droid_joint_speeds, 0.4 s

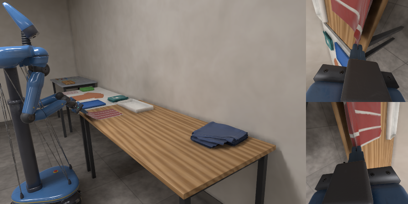R joints -21 -32 137 -6 -57 -73, 389 -120 88, 73 18 -66, 67 0 74, 2. L joints -41 -25 133 -39 -78 -47, 389 126 89, 73 17 -66, -67 0 -74, 2. Torso joints 651. Base. Camera -123 -2041 628, 53 81 -24, 83 -56 -5

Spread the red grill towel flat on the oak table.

[-0.01, -0.01, 0.00, -0.01, 0.01, 0.02, 1.00, -0.01, -0.01, 0.00, -0.01, 0.00, 0.01, 1.00, 0.000, 0.000, 0.000, 0.000]
